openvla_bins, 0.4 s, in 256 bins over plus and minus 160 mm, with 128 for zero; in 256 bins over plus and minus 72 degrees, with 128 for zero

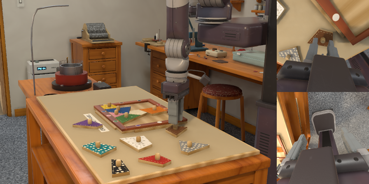R 254 -272 1724, 0 97 26, 77 -16 61, 94. L 117 83 1182, 0 97 26, 49 -22 84, 28. Base. Camera 1281, 0 -97 -26

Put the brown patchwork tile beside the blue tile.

128 128 128 128 128 128 255 128 142 132 128 128 128 75 128 128 128
